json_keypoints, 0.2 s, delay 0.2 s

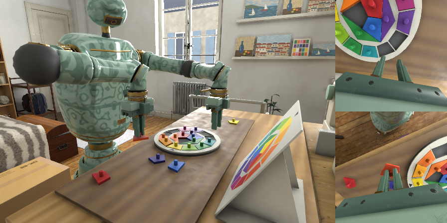R 381 -170 882, 0 0 -100, 22 98 0, 11. L 602 57 873, 0 -1 -100, 15 99 -1, 32. Base. Camera 782 -724 1143, -44 86 -26, 89 46 -1
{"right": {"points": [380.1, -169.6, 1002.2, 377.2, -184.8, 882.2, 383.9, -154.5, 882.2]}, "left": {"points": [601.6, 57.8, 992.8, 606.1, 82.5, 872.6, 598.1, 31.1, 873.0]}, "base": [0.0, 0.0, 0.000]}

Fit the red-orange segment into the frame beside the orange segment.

{"right": {"points": [389.7, -112.3, 1002.1, 380.7, -117.7, 882.2, 398.2, -108.1, 882.1]}, "left": {"points": [617.4, 185.0, 991.9, 621.3, 209.9, 871.8, 613.3, 158.4, 872.1]}, "base": [-0.1, 0.0, 0.000]}
